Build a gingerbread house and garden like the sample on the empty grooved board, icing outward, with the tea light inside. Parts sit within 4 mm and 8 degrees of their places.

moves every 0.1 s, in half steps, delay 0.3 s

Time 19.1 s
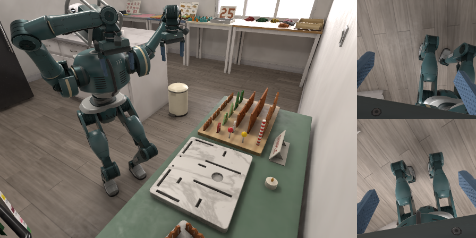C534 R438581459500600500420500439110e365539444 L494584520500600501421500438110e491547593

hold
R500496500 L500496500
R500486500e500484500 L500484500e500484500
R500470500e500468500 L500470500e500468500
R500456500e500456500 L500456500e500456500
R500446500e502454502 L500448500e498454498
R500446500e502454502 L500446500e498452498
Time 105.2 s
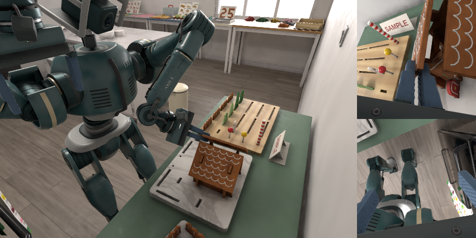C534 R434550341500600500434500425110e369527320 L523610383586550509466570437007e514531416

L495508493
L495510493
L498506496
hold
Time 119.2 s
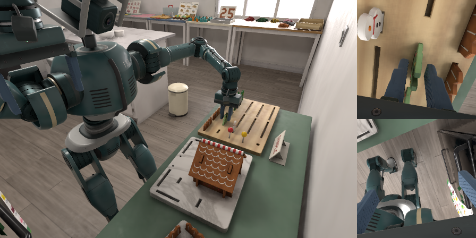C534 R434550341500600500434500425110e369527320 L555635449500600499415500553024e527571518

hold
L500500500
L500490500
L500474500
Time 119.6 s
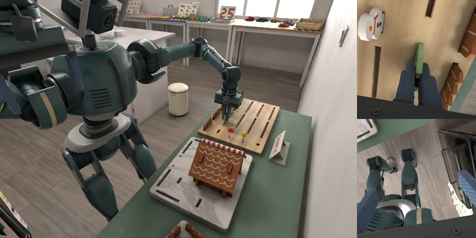C534 R434550341500600500434500425110e369527320 L555635449500600499415500553007e527570517

L500454500
L498436496
L493420485
L489410471502498500500
L482410454e528470460
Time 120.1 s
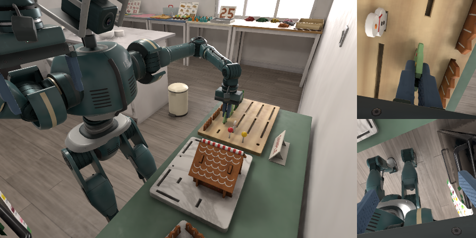C534 R434550341500600500434500425110e369527320 L555630449500600499415501553007e527570518

L476418438e537464447
L469432423e540460435
L464448412500498502500e539456427
L464458406e538460417
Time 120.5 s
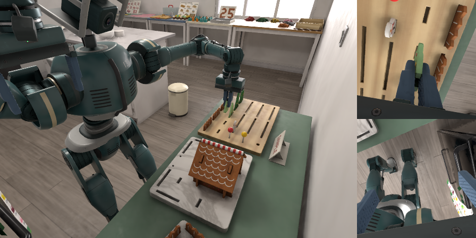C534 R434550341500600500434500425110e369527320 L552613443500600499415500553007e530567514

L463468402e532460413
L459478400
L459482400498498500500
L459486400
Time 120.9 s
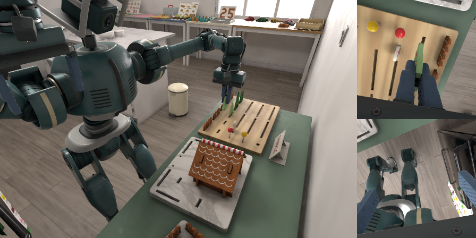C534 R434550341500600500434500425110e369527320 L546601426499600500415500552007e538558499

L459488400
L459488398
L459486398498498500500e493474397
L459488398e485474398
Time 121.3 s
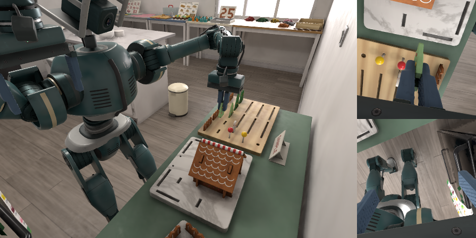C534 R434550341500600500434500425110e369527320 L538596405499600500414500551007e543551479

L461488400e479480398
L459494400500498500500e473488397
L459500398e467494399
L461514400e463504402
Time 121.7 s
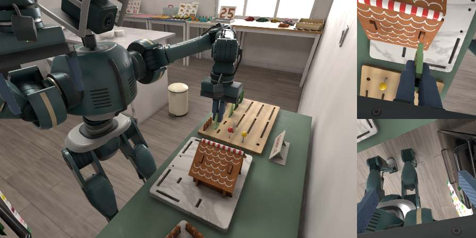C534 R434550341500600500434500425110e369527320 L529594384499600500414500551007e542546457

L463530404e460514408
L466550414
L469568425498498498500
L475586441
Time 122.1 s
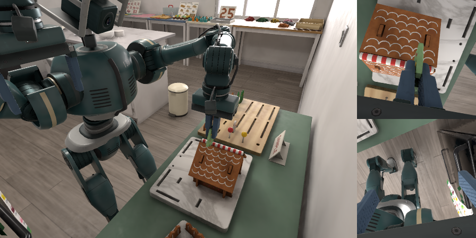C534 R434550341500600500434500425110e369527320 L521594363499600500413499550007e536545435

L482598456
L490598473e490548473
L495590486e495542484
L497572494e499534492
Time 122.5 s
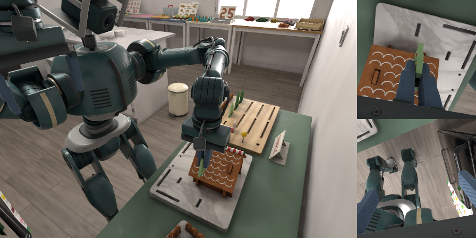C534 R434550341500600500434500425110e369527320 L515607347500600500413500549007e528552420

L498556498e500530496
L500536500e500516498
hold
L500504500
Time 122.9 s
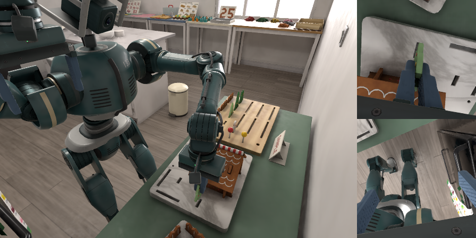C534 R434550341500600500434500425110e369527320 L513625342500600500413500549007e527561415

hold
L500500500
L500500500500500502500
L500504500
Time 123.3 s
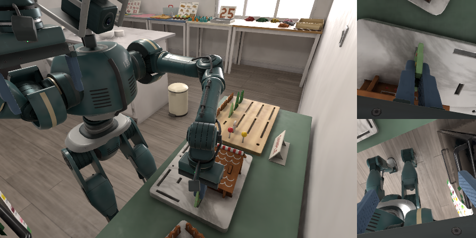C534 R434550341500600500434500425110e369527320 L513630342500600500413500549007e527563415

L500508500
L498510500
L498510500
L500512500
L500512500
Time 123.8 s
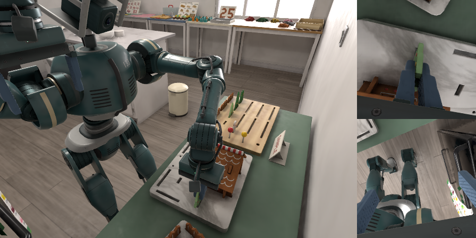C534 R434550341500600500434500425110e369527320 L513631342499600500413499549007e527564415

L500512500
L500508500
hold
hold
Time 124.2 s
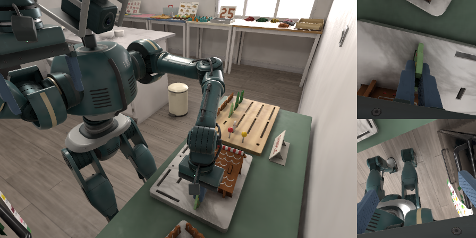C534 R434550341500600500434500425110e369527320 L513633342499600500413499549007e527565414

L500500500500500500510
L500500500500500500509
hold
hold
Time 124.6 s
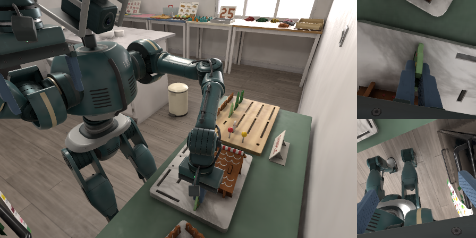C534 R434550341500600500434500425110e369527320 L513634342499600500413499549007e527566414

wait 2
L500482500500500500508
L500462500
L502438500
L504424502
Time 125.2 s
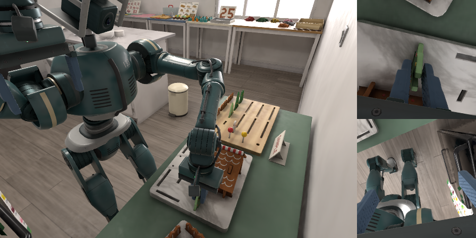C534 R434550341500600500434500425110e369527320 L513634342499600500413499549016e527566414

L509408511e505448516
L512400523e510444527
L520404542e520446544
L529418561e530454563
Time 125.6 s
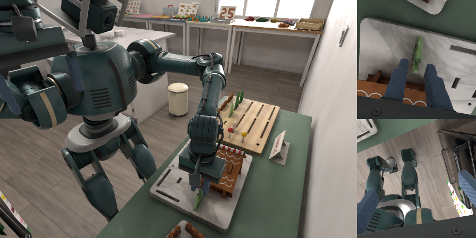C534 R434550341500600500434500425110e369527320 L513623342499600499413500549024e527561416

L539438580
L542456592500502500500
L545476601
L545490603e537496602
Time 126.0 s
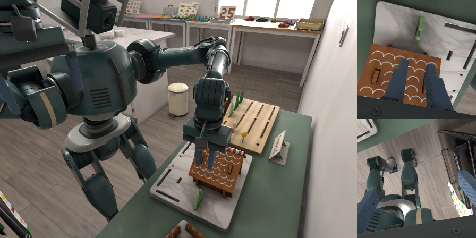C534 R434550341500600500434500425110e369527320 L517603351499600499413500549024e531550424

L547504605e531502603
L547510603502502500500e526512607
L547514605e521520604
L545514605e512520606
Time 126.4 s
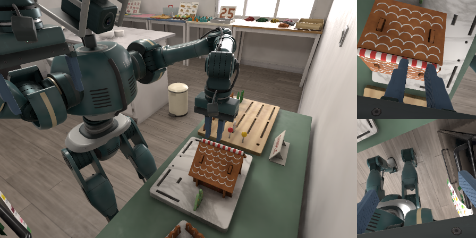C534 R434550341500600500434500425110e369527320 L526597371499600498413500550024e540547444

L545514603e504522605
L545514603500502500500e494520604
L547514603
L545512603502502500500
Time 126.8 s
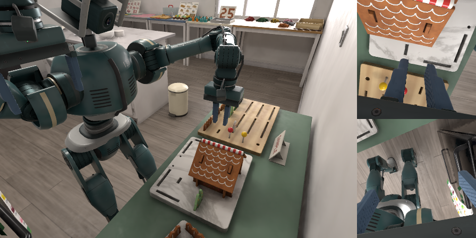C534 R434550341500600500434500425110e369527320 L535599392499600499414500550024e544550467

L545512603
L545512603
L545514605
L547514603500502500500
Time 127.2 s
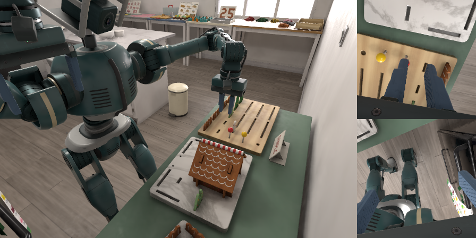C534 R434550341500600500434500425110e369527320 L544602414499600498414500551024e542555489

L545516603
L545520603502502500500
L545526601
L543530596
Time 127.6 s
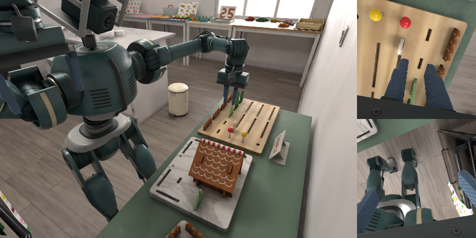C534 R434550341500600500434500425110e369527320 L553605435499600498415500552024e534563507

L534538584
L526546565
L515548537
L507542515
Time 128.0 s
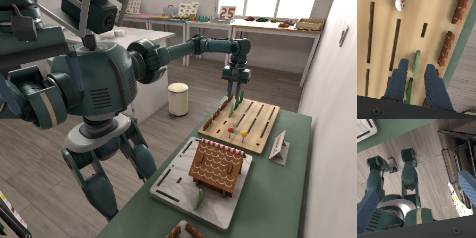C534 R434550341500600500434500425110e369527320 L562610456499600498415500553024e525569520

L502526502
hold
hold
hold
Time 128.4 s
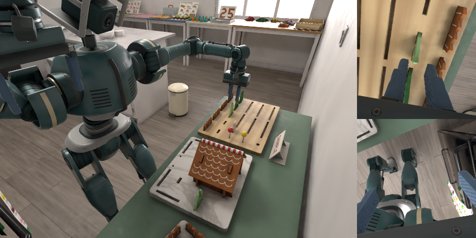C534 R434550341500600500434500425110e369527320 L565620465499600498415500553024e520571524

hold
hold
L498500498
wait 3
L500526500
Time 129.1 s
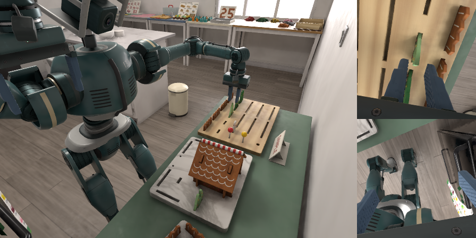C534 R434550341500600500434500425110e369527320 L565621465499600499415500553024e520571524

L500548500500502500500
L498544500
L500522500
L500508500500500500500
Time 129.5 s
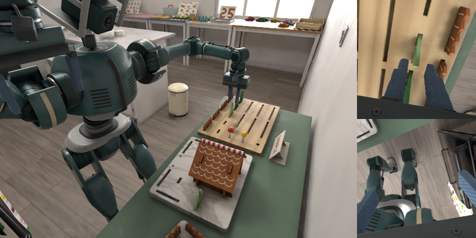C534 R434550341500600500434500425110e369527320 L565622465499600498415500553024e520571524

hold
hold
hold
L500500500500500500476
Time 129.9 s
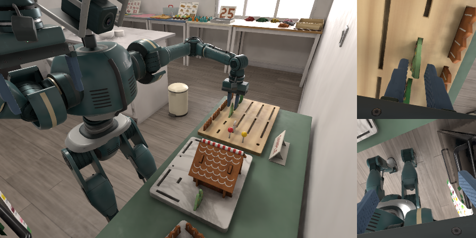C534 R434550341500600500434500425110e369527320 L565629465499600499415500553024e520571524

hold
hold
hold
hold
hold
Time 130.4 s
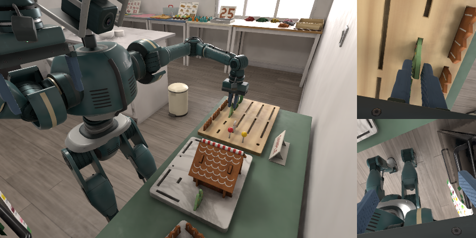C534 R434550341500600500434500425110e369527320 L565629465499600499415500553010e520571524

L500490500
L500472500
L500452496
L497434488
L489426469500496500500
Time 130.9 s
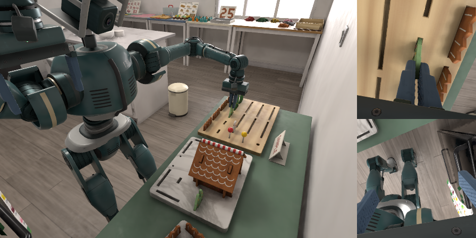C534 R434550341500600500434500425110e369527320 L565628465499600499415500553006e520571524

L479424446500490500500
L469430425500484500500
Re498500500 L464440414500478500500e543468450
L462454410500470500500e543464444
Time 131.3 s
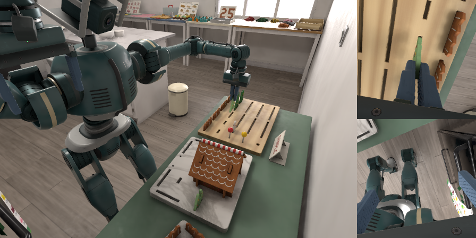C534 R434550341500600500434500425110e369527320 L564616462499600498415500553006e522570523

L462462410500464500500e540458441
L460470410500462502500e538464437
L460472408498462502500
L460476408498462502500
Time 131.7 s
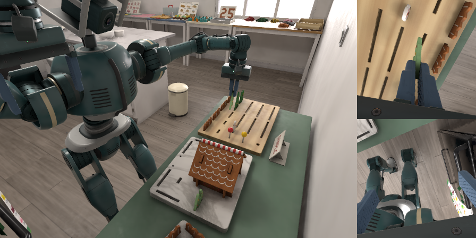C534 R434550341500600500434500425110e369527320 L558603445500600499408500539006e530564513

L460478408498460500500
L460478410500460500500
L460478410500462500500e518460417
L460478410498462500500e510456415
